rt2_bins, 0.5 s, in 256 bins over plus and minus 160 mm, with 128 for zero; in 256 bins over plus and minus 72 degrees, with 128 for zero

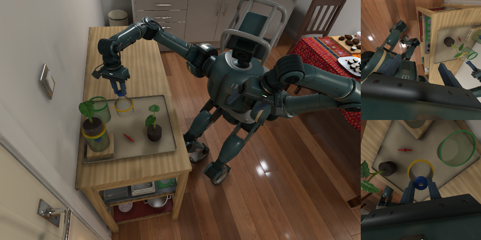R 518 -274 195, 0 15 -99, 42 -90 -14, 32. L 291 194 355, 0 -35 -94, 66 -70 26, 96. Base. Camera 830 396 870, -47 -43 -77, -74 67 8

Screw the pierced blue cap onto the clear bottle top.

0 113 151 202 167 96 174 254 169 77 136 105 181 191 32 128 128 128
